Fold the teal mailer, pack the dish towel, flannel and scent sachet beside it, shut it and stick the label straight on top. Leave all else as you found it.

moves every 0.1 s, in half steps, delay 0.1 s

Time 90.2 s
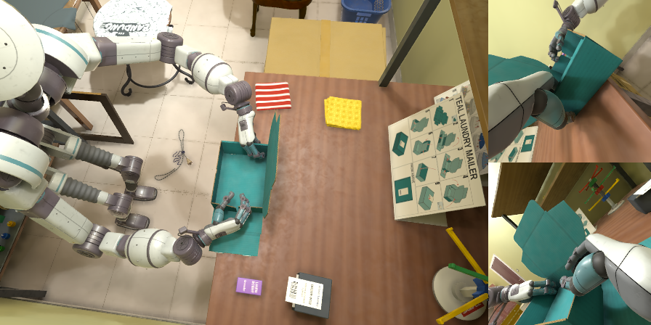C566 R482762332528511595595484474020t529541652i530581655m508582655e335797300 L506774391550583475512523597012t521449651i529416654m506416655e403746506

L507506517460498505500t508477490i500515495m500519492
L506504513474496503500e470528504
L508500512486498502500e485510506
hold
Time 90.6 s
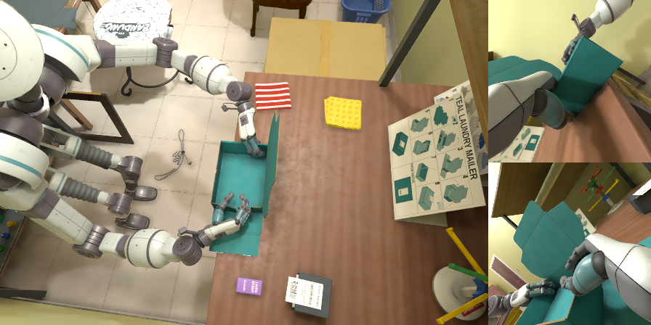C566 R482762332528511595595484474020t529541652i530581655m508582655e335797300 L505775391549578462509540591012t520448651i529417653m506415656e398750507

Lt511477491m501520491
Lt505474488m500515494
hold
L507500511489502499500
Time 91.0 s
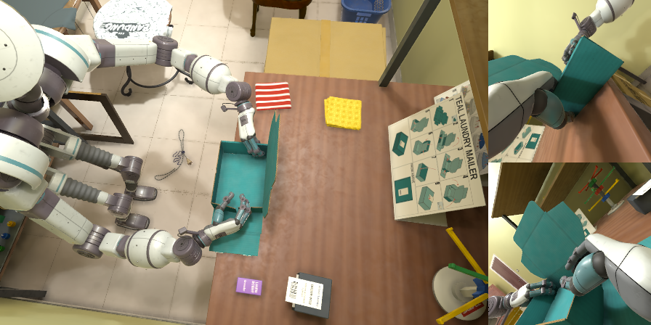C566 R482762332528511595595484474020t529541652i530581655m508582655e335797300 L505775391549578462508539591012t520448651i530417653m506414656e398750508

L507500509487498491500
L504500507485496483500
L502500506485494477500
L503502503485494475500
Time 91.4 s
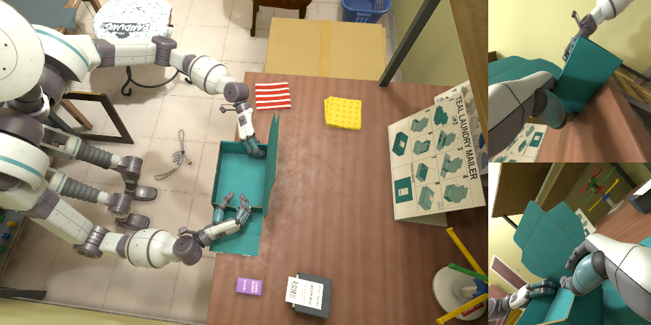C566 R482762332528511595595484474020t529541652i530581655m508582655e335797300 L505775391554575462507541591012t520448651i529417653m506414656e395751509

L503502503488496478500
L503502503489500482500
hold
hold
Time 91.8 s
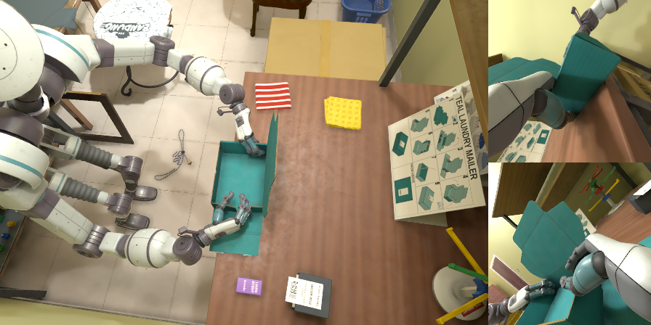C566 R482762332528511595595484474020t529541652i530581655m509582655e335797300 L505774391558572463505542591012t521448651i530417653m507413657e393752510

L506502498502504493500t502480491i500510497m500513495
L507502494513506503500t500493498i500503500m500504499
L508500492518506505500t500501500i500499500m500499500
L508502490520504511500
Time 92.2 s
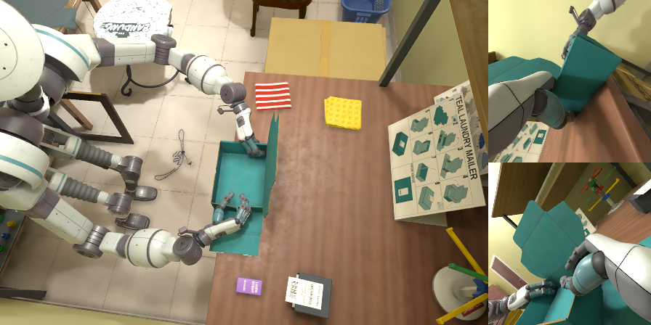C566 R482762333527511596595484474020t529541652i530581655m509582655e335797300 L505774391555577468506534594014t521449652i530416653m507413656e398748509

L508504490525504516500t500501500m500499500
L509504489526504520500i500499500m500498500
L509504487529502521500t500502500i500497500m500497500
L507506488529502521500m500498500
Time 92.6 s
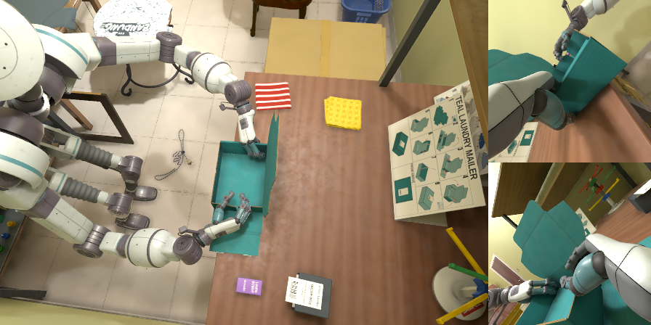C566 R482762333527511596595484474020t529541652i530581655m509582655e335797300 L505774391544588481505518598018t521452652i530415653m507411657e409741504

L506506486529504523500t500501499i500499500m500501500
L506506486529504523500i500502500
L508506485529502523500t501499499i500503500m500502500
L507508488529502523500t501497499i500503500e554462448
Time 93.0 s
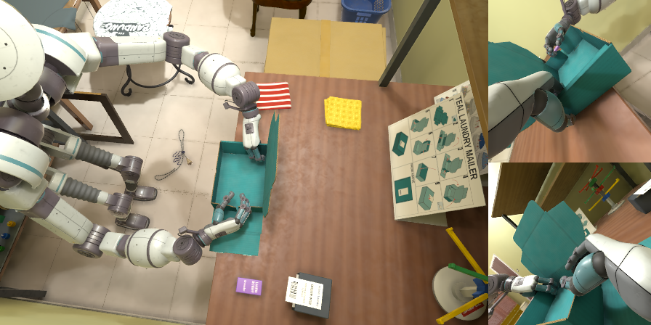C566 R482762333528511595595484474020t529541652i530581655m509582655e335797300 L505774389531595500506499600022t520455652i530414653m507411656e420735495

L506508486529504523500t502496499i500503500m500501500
L507510488529504521500
L506510490519502516500t501494499i500502500
Lt501492498
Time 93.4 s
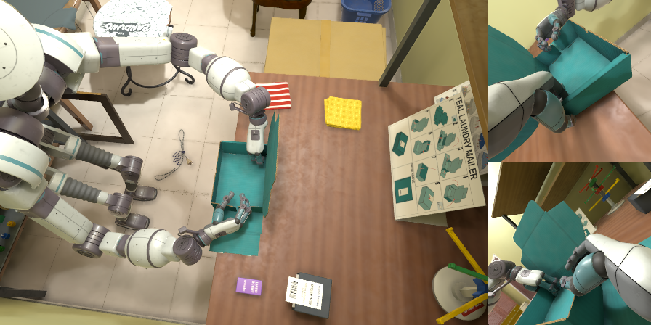C566 R482762332528511595595484474020t529541652i530581655m509582655e335797300 L506774388517597517509481598022t522458653i529418653m507413656e428729485

Lt500490498
Lt500489497
Lt500489497
Lt500489496m500500501
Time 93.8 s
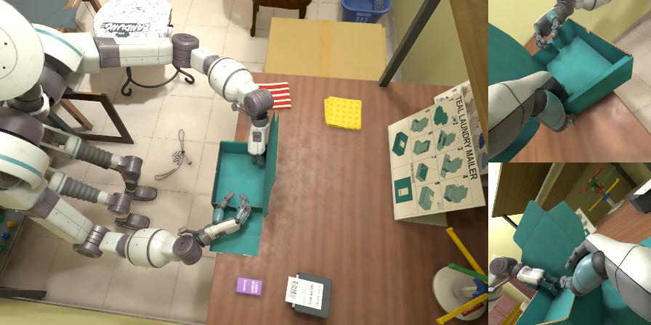C566 R482762333527511595595484474020t529541652i530581655m509582655e335797300 L506774389516597519509480597020t521456653i529418653m507413656e429729485

Lt500501500i500497502m499506499
Lt500502501i500499502m499508499
L503512495t500503501i500500502m500508499
Li500501501m500507499
L502514501496500501500i501503501m500506500
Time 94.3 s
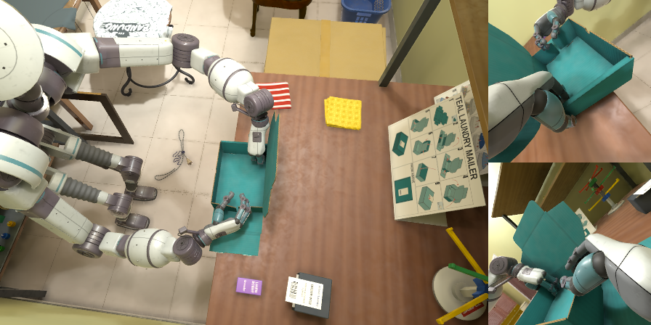C566 R482762332528511595595484474020t529541652i530581655m509582655e335797300 L505774388516597519509480597018t521460654i529421654m506422655e429729485

L504514505484500502500i501503501m500506500
L503514510473500501500i500504500m500500499
L504514513469500502500t501493498i500502499m500503498
L504514515468500503500t502480494i500509497m500507497
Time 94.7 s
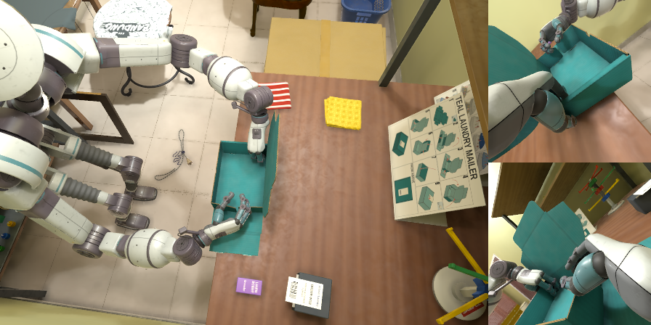C566 R482762332528511595595484474020t529541652i530581655m509582655e335797300 L505774389516599504510495599016t521459653i530423655m506423655e424733489

L506514513468500503500t503470489i500518493m501512495
L506512513467500501500t504469487i499521491m501514494
L506514513467500501500t504472488m501515494
L506512513473498501500i499522491
